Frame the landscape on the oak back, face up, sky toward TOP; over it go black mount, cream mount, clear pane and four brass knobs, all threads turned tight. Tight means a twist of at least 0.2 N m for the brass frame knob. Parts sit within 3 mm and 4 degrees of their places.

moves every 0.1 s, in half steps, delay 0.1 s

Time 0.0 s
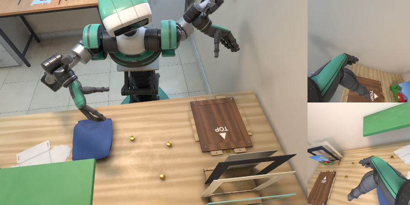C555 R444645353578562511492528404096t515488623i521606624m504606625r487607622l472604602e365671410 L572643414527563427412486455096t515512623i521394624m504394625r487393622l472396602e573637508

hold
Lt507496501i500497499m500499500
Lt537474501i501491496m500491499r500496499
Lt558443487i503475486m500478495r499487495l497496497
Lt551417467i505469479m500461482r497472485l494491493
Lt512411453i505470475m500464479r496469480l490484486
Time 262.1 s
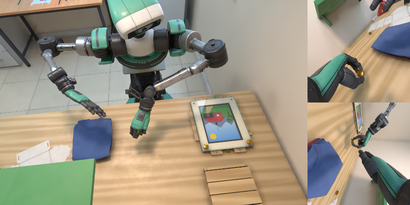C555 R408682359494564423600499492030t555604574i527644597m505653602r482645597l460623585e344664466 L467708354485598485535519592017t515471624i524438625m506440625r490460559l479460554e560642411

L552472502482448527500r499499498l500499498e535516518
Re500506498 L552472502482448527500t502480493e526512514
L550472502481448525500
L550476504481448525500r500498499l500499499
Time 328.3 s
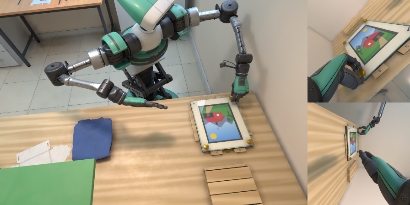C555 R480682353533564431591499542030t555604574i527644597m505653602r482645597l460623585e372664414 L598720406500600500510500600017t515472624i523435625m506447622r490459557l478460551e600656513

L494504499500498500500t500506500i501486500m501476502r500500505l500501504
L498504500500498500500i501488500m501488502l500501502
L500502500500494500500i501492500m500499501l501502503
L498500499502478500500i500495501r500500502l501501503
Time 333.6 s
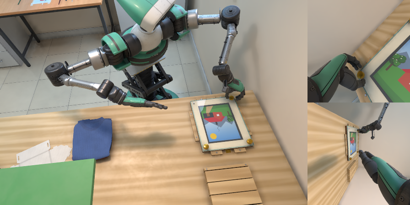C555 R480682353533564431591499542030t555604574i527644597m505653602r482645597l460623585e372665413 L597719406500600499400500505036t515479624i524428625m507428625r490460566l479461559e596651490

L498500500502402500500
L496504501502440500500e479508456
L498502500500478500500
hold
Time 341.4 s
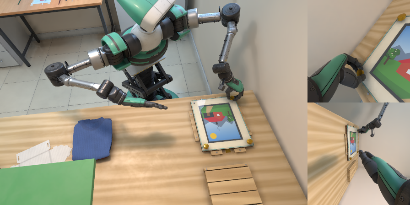C555 R480682353533564431591499542030t555604574i527644597m505653602r482645597l460623585e372664414 L596720407500600500405500531014t519468623i526439625m505439625r490457556l478458551e597650494

hold
L503498503500504500500t493468485i495520492m501516492
L503498503500514500500
L503498503500524502500t494467484m500517492
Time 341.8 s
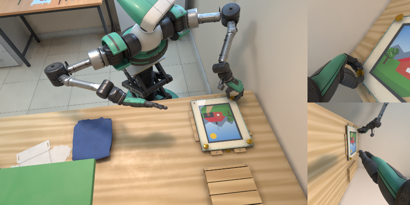C555 R480682353533564431591499542030t555604574i527644597m505653602r482645597l460623585e372664414 L597720407501600500406501533014t515468624i526439625m506439625r490457556l478458551e597650495

L502498501500520502500i494520491m499515493
L502498501500510500500t495468484
Lt495469485
hold
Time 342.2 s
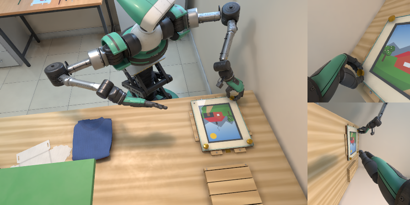C555 R480682353533564431591499542030t555604574i527644597m505653602r482645597l460623585e372664414 L597720407500600500410500543015t515469624i525438625m505440625r490457556l478458551e598650498

L502498501500504500500t496467484i496522491m501515493
L502498501500516500500
L498498500500526502500t510474489i495522491m500511495
L494498501502520501500t515485495i495517494m498513494
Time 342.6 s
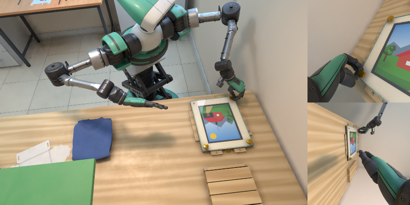C555 R481682353533564431590499543030t555604574i527644597m505653602r482645597l460623585e372665413 L598720407500600500413501549000t503449615i526444624m508444623r490457556l478458551e599651499

Lt513490498i495515495m497513495
L491498504500502500500t513492498i497514495m498513494
Lt512495500i496513496m498512495
Lt511500502i498511496m499510496
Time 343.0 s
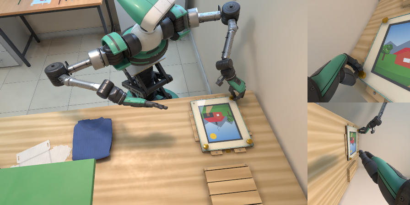C555 R480682353533564431591499542030t555604574i527644597m505653602r482645597l460623585e372664414 L598720406501600500416500554000t505448616i524443625m507443625r490457556l478458551e599651501

Lt511505504i498509497m499508497
Rt511492504i499495505m500498502r500498502
Rt523468521i498484516m501487511r501475518l501492507 L491502504t511504503
Rt515438539i498476521m501470519r504430520l506460519
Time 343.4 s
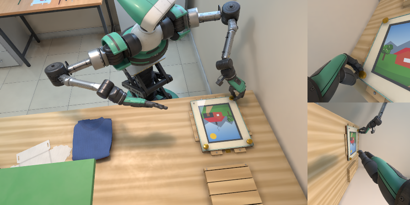C555 R481682353533564431591499542032t560600576i527641599m505652604r482644599l460622586e372664414 L598720407501600500416501554000t505449618i525443626m507443626r490457556l478458551e599651501

Rt480414546i498469521m501464519r507403486l515425502
Rt441412532m501467512r506422453l517427469
Rt445442514i499486507m501480505r504463450l506456459
Rt465469499l506489469
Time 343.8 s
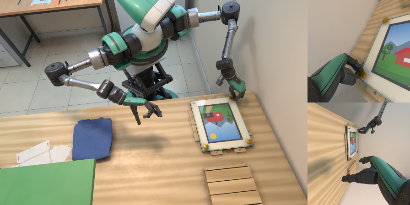C555 R480682353533564431591499542089t539507626i524609623m506612625r490541582l473541579e372664414 L598720407501600500416501554000t505449618i525443626m507443626r490457556l478458551e599651501

Rt488489497r500500492l504500492 Lm499508497
R496498501t495501500i500493502m500497500l502500496 Lt509504502m499507497
R488500493500504498500t497510501i500488502m500491500 Lt508511504i498502499m499500499r500501502l500501501
R475502483501512496500t498515501i500487501m500488500r500500499 Lt506524505i501490500m500489500r500501504l501501503e499496496
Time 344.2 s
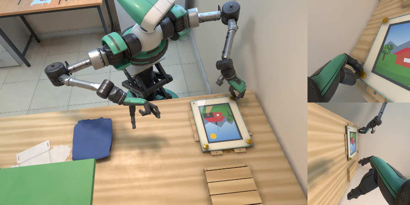C555 R480682353533564431591499542096t516491624i524603625m506605625r490540567l478539561e372664414 L598720407501600500416501554000t505450617i525443626m508443626r490457556l478458551e599651501

R455506468502520491500i500489500m500488500 L490502502500498502500t504532506i500484500m500482500r500502508l501502507
R438510456503528487500t500509500i500491500m500488500 L490502500500496502500t505534506i501484499m499482500l501502506
R427510444504534484500t500510500i500490500m500488500 Lt510527504i499487500m499489500
R421514439504536484500t500512500i500490500m500488500 L498500499500498500500t508510501m499496500r500500502l500501502
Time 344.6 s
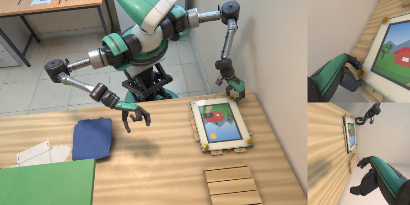C555 R469684345526563427596492527068t515506625i524588626m506590625r490540566l479539560e369666420 L597720407500600500415500552039t510480623i525428625m507425626r490459564l479460558e599651501

R421512439504538484500t500510500i500490500m500488500 L500500500500496500500t504501501i499498500r500500502l500500502
R419512438504538483500t500503499i500499499m500497499e491498531 Lt501496500
R419514438504538483500t501517497i499491499m500490498r500501498l500501498e490500527 L500492500500504500500t499496501m500501500
R419514438504538484500t500501500i500497500m500498500r500501500l500501500e494496518 L500482500500508500500t500497500m500501499
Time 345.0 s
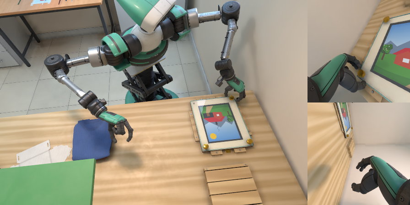C555 R452686332514563424598479500048t515516624i524579625m506579625r490540566l479539560e366665428 L597720407500600500414500551046t515484624i524424625m506423626r490459566l479461560e599650500

R419516439511540485500t501509499i500493500m500494500r500500499l500500499e498492507 L499468502500506500500
R421516437517540486500t500494501i500501500m500502501r500500501l500500501e501494496 L501454504500504498500t500499500
R422518435525540486500 L505438511498506492500
R424522434533540484500r500500501 L507432521497510486500
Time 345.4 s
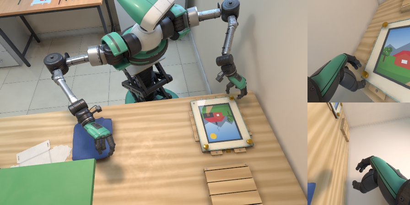C555 R434690319500570428590470470037t515522624i523574625m506574625r490540565l478539559e366664430 L597712407501600500416501555043t515482624i524424625m506424625r490459566l479461560e598648503

R424520434539542484500 L511418534495518479500
R423522437541542484500 L516414548493524473500
R423524437543540483500 L520412557492528467500
R422524435543540483500 L521412559491528465500
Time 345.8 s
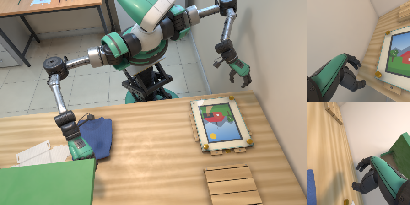C555 R417696307492587452573472437042t515518624i523576625m506576625r490540566l478539560e368663421 L601695415518598494427518565043t515482625i524424625m506424625r490459566l479461560e598647515

R422524433543542483500 L520412557491528465500
R424526432544540485500 L520412557491530465500
R429530439540536486500 L520414557489530466500
R440534449532532488500 L523414558489528466500
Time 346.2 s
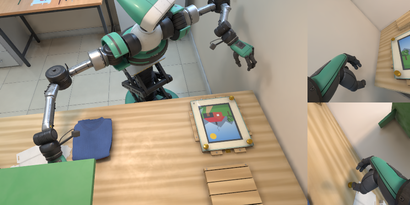C555 R401702294495599484548488413042t515518624i523576625m506576625r490540566l478539560e376663406 L606676427540589480450540577043t515482625i524424625m506424625r490459566l479461560e595654536

R458540465523524492500 L523412560491528465500
R476542479514514497500 L523414560491528465500
R489534490506506499500 L522420556492528467500
R497522497 L521426551493526471500
